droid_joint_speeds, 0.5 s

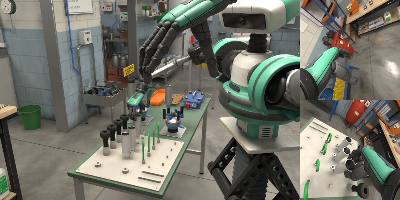R joints 79 86 -107 76 138 -49 -83, 402 -508 176, -1 0 -100, 68 74 -1, 36, tips 15 20 124, 24 71 125, 6 70 125, -10 40 60, -21 40 54. L joints 16 114 20 89 112 -87 7, 383 458 669, 0 1 -100, -100 0 0, 96, tips 15 12 123, 21 -106 124, 4 -106 125, -13 -107 122, -28 -104 102. Torso joints 386. Base. Camera 486 902 780, -11 -94 -34, -99 11 -1

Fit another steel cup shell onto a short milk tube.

[0.30, 0.73, 0.17, 0.45, -0.37, -0.38, 0.33, 0.78, 0.001, 0.014, -0.006, -0.001, -0.008, -0.002, 0.000, -0.008, -0.003, -0.002, 0.003, -0.004, -0.001, 0.004, -0.006, -0.01, 0.01, 0.00, 0.00, 0.00, 0.01, 0.00, 0.00, 0.000, 0.000, 0.000, 0.000, 0.000, 0.000, 0.000, 0.000, 0.000, 0.000, 0.000, 0.000, 0.000, 0.000, 0.000, 0.000, 0.000, 0.000, 0.000]
